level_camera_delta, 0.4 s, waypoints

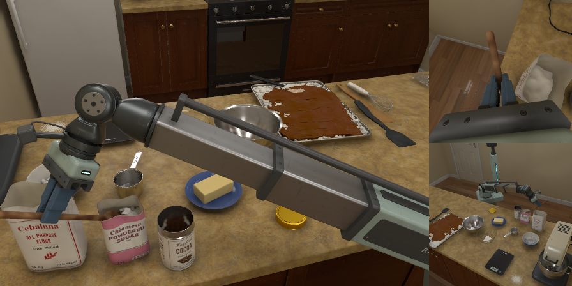R -291 462 448, -44 79 -42, -69 0 73, 11. Camera 682, 1 57 82, 100 -1 0

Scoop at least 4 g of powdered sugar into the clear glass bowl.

R475513480521499479489
